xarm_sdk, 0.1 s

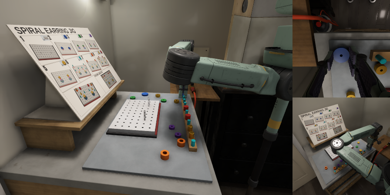R 524 -264 29, 0 0 -100, 0 100 0, 34. Base. Camera 601 588 345, 14 -91 -38, -99 -14 -1
arm.set_servo_cartesian([524.5, -264.5, 28.7, -179.9, -0.2, 179.9])
arm.set_gripper_position(243)
base.move(0.0, 0.0, 0.0)

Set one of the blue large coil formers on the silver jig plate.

arm.set_servo_cartesian([524.5, -264.5, 33.7, -179.8, -0.1, 179.9])
arm.set_gripper_position(8)
base.move(-0.1, 0.2, 0.0)
